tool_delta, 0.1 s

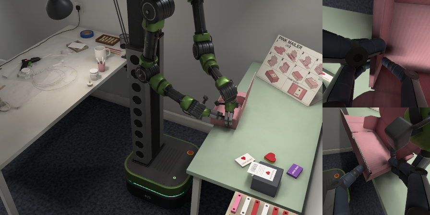R 294 1191 1505, 74 55 40, 63 -34 -70, 58, tips 0 -36 145, 12 35 146, -12 42 147. L 372 1217 1466, 5 98 -17, 39 14 91, 12, tips 0 19 143, 12 -10 146, -12 -11 144. Base. Camera 2052, 0 60 80, 100 0 0

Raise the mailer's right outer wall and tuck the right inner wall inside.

R497499503501499501485t500502500i500498500m500495500 L500499499500500500488t500473487i500525487m500518492 B500500500
